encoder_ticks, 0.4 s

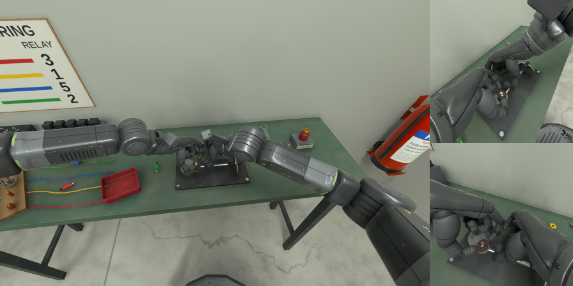R joints 57 24 -68 101 -141 61 -108, 488 52 908, -8 47 -88, 99 15 -1, 23, tips 18 21 106, 16 73 108, 6 44 74, -10 40 66, -22 39 60. L joints 85 49 -100 110 73 -34 50, 448 73 925, -20 -40 -90, -90 43 0, 15, tips 18 -26 108, 18 -66 109, 7 -44 64, -10 -41 58, -22 -41 52. Torso joints 312. Head 2 45. Camera 85 3 1405, 69 2 -72, 3 -100 0
2693,2320,1278,3200,438,2745,825,23,18,21,106,16,73,108,6,44,74,-10,40,66,-22,39,60,3016,2609,906,3304,2877,1665,2621,15,18,-26,108,18,-66,109,7,-44,64,-10,-41,58,-22,-41,52,312,2068,2556

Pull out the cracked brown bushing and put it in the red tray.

2678,2321,1270,3198,413,2732,829,23,12,20,108,16,73,108,6,44,73,-10,40,66,-21,39,60,3007,2607,905,3299,2869,1671,2622,12,18,-27,107,17,-66,108,6,-44,73,-10,-40,65,-20,-38,58,312,2067,2555
